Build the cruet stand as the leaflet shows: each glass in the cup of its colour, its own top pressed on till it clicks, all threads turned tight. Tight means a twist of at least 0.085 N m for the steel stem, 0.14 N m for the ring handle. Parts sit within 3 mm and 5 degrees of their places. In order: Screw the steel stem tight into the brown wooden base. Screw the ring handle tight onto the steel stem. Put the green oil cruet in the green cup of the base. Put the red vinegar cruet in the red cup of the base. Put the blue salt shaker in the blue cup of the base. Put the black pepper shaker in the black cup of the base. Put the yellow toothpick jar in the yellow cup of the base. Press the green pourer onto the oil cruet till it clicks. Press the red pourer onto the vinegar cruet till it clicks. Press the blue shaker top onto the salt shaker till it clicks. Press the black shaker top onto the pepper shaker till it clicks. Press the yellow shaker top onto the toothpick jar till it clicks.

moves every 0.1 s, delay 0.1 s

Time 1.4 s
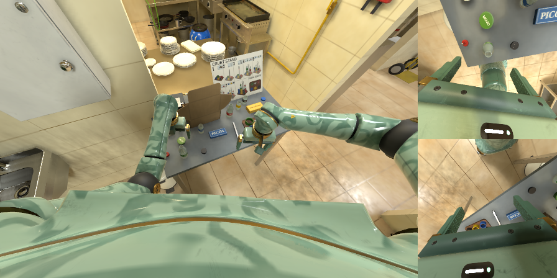C559 R549640321500600500400500504110e609564288 L463648343500600500600500495110e453605272

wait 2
L502499499502500500500e492502499
L506499497503500501500e482504497
L511502491503500500500e473505495
L514506483e468505494
R500499499 L514510474499501499500e468504493
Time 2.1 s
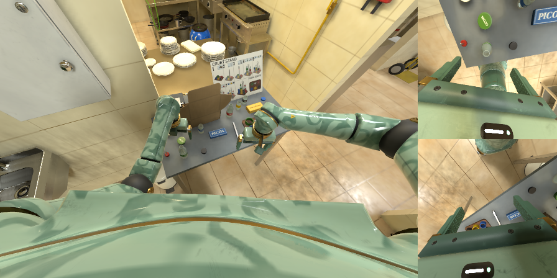C559 R549640322500600500400500504110e609564288 L465648342499600504600501495110e446606271

L512512471496502500500e473502493
L507509478e482501496
L503505489498500499500e491500498
hold
hold
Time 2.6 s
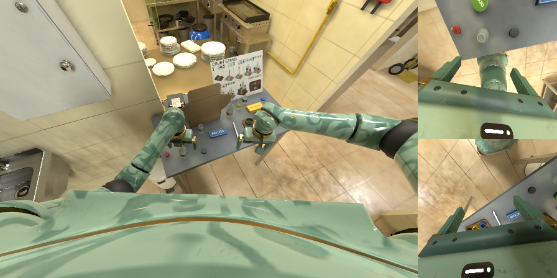C559 R549640321500600500400500504110e609564288 L470653330500600500600500494110e434607268

hold
hold
Le487496508
L500499500e472489517
Le467484522
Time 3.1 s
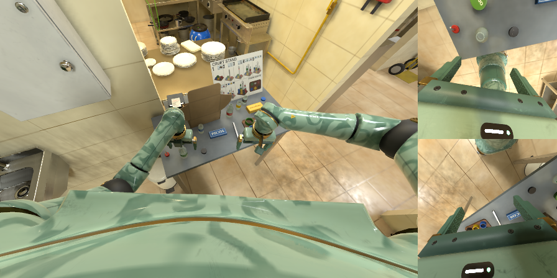C559 R549640321500600500400500504110e609564288 L471653331500600500600500494110e428605272

Le469480524
Le471478525
Le475475525
Le479474525
L500499500e482472525
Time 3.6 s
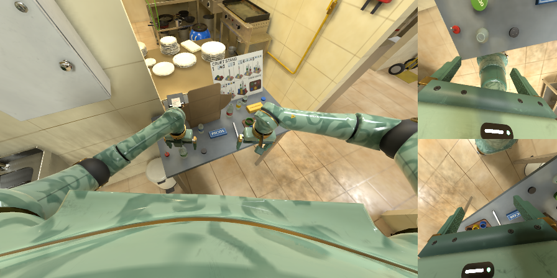C559 R549640321500600500400500504110e609564288 L471653330500600501600500494110e414593285

Le486472524
Le489470523
Le493470523
Le496470522
Le499470521
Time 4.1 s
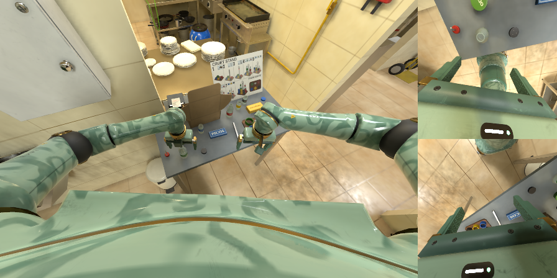C559 R549640321500600500400500504110e609564288 L471653330500600501600500493110e409577297

Le502469521
L501499500e505469520
Le505476515
L500499500
L499499499
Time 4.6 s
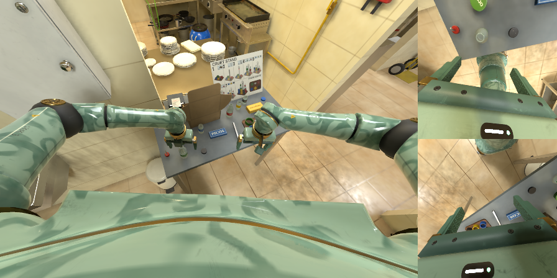C559 R549640321500600500400500504110e609564288 L471653330500600500600500493110e411565305

hold
hold
hold
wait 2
L500499500
Re501502501 Le499501501
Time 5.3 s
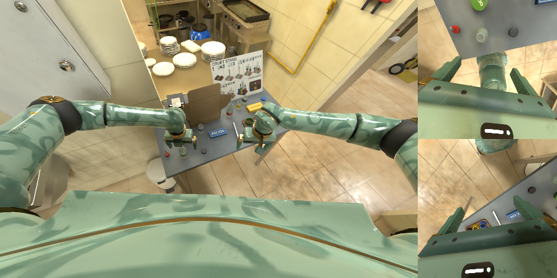C559 R549640321500600500400500504110e609564288 L470653330500600500600500493110e410564306

Re502504501 Le498502502
Re502504501 Le497503502
R500498500e502504501 Le497503501
Re502505501 Le497504501
Re502505501 L500499499e497504502
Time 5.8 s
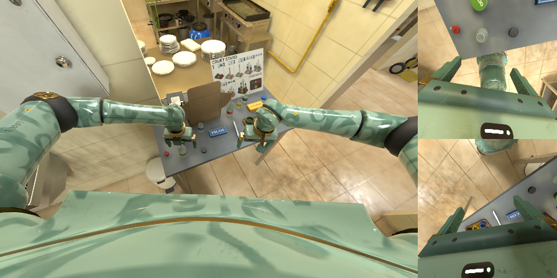C559 R549635321500600500400500505110e610562288 L470648330500600500600500493110e409561306

Re502506502 Le497505502
Re502506502 Le497506502
Re502507502 L500499500e497506502
Re502508502 Le497506502
R499499499e502509502 Le497507502
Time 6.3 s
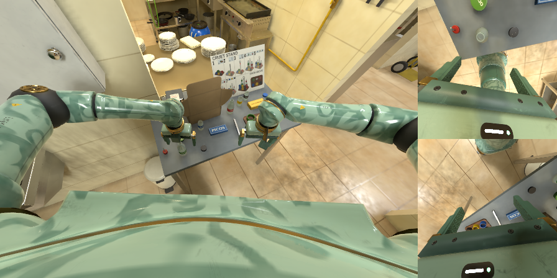C559 R549628321500600500400500504110e612558289 L470641330500600500600500493110e408557307

Re502509502 Le496507502
Re503508502 Le496507502
Re503508502 L501499500e497508503
Re503509503 Le497508503
Re503510503 Le496508503
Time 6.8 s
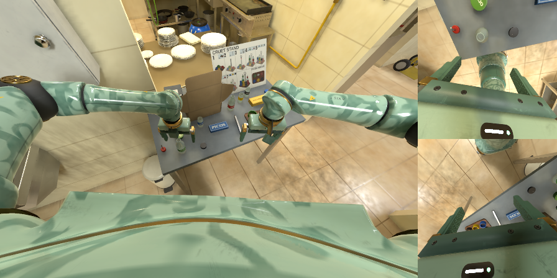C559 R549618320500600500400500504110e613553289 L471631329500600500600500493110e405551307

Re503511503 Le496508502
Re502511502 Le496508502
Re502509502 Le497507502
Re502509503 Le497507502
R500499499e502510503 Le497508502
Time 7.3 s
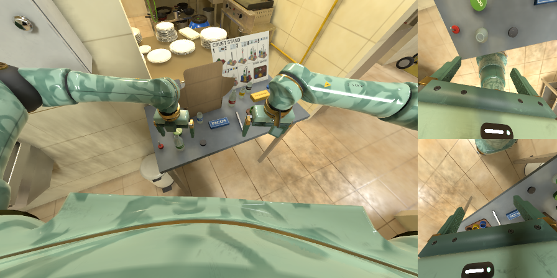C559 R549607319500600500400500505110e614548289 L470620328500600500600500493110e404545307

Re502510503 Le497508502
Re501509503 Le497507502
Re501509503 Le498507502
Re501509503 Le498507502
Re501509503 L500500499e498507502
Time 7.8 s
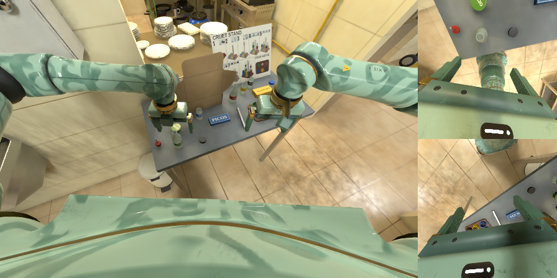C559 R549597317500600500400500504110e615542289 L470610327500600500600500493110e402538307

Re501509503 Le498506502
Re501509503 Le498507502
Re501509503 Le498507502
Re500509503 Le498507502
Re500508503 Le498506502
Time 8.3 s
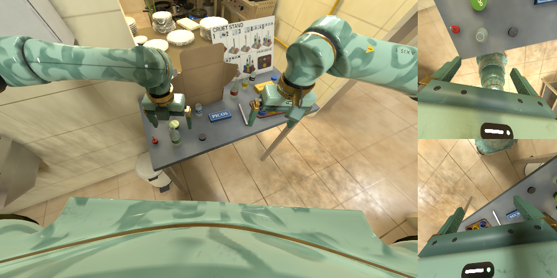C559 R549586315500600500400500505110e615537289 L470599324500600500600500493110e401532306

Re500508503 Le498505502
Re500508503 Le499506502
Re500507503 Le498506502
Re500508504 Le499506502
R500500499e500510504 Le499507502
